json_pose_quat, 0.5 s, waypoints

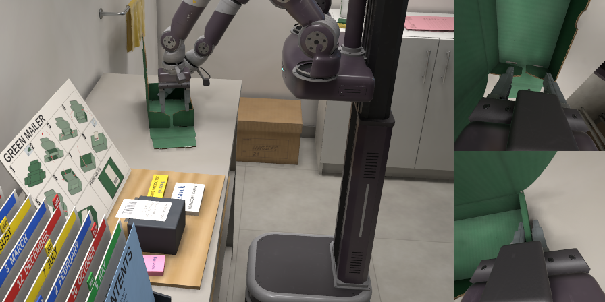R 551 -98 27, 64 9 -76, 21 -98 6, 16. L 478 106 72, -1 -2 -100, -98 -20 1, 64. Base. Camera 204 1858 881, 5 -88 -48, -100 -7 2
{"right": {"position": [0.551, -0.098, 0.027], "rotation": [0.007, -0.932, -0.109, -0.345], "gripper": 0.016}, "left": {"position": [0.478, 0.106, 0.072], "rotation": [0.010, 0.776, -0.631, 0.003], "gripper": 0.064}, "base": [0.000, 0.000, 0.000]}

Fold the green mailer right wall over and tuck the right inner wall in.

{"right": {"position": [0.550, -0.099, 0.009], "rotation": [0.002, -0.932, -0.105, -0.347], "gripper": 0.010}, "left": {"position": [0.476, 0.106, 0.066], "rotation": [0.010, 0.778, -0.629, 0.006], "gripper": 0.065}}
